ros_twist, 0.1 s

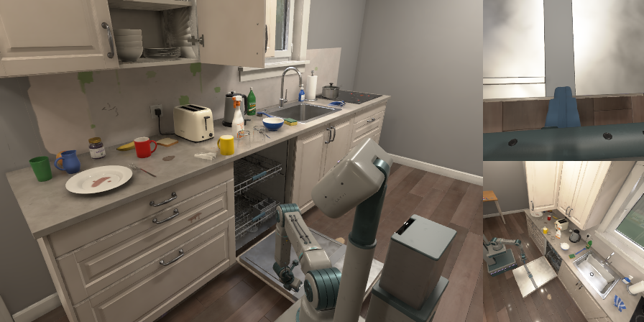R 389 -321 248, -13 -47 -88, -97 -11 20, 0. Base. Camera -255 618 1508, 69 -60 -40, -65 -76 -1

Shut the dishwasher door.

twist: {linear: {x: 0.041, y: 0.095, z: -0.183}, angular: {x: -0.88, y: -0.33, z: 0.31}}
gripper: {position: 0.000}
cmd_vel: {linear: {x: 0.000, y: 0.000}, angular: {z: 0.00}}
